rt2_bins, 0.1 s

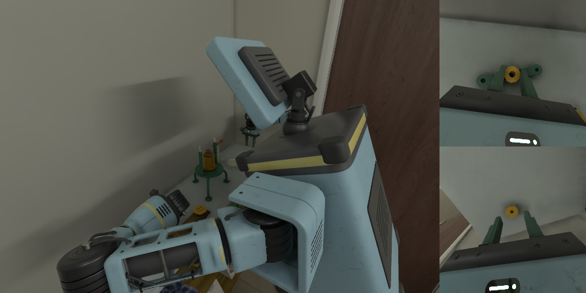R 568 -560 58, 1 1 -100, 100 -3 1, 46. L 522 220 30, 65 -4 -76, -7 -100 -1, 30. Base. Camera -58 530 636, 58 -70 -43, -78 -63 -3

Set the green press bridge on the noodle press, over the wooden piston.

0 128 128 128 128 128 128 149 128 128 128 128 128 128 200 128 128 128
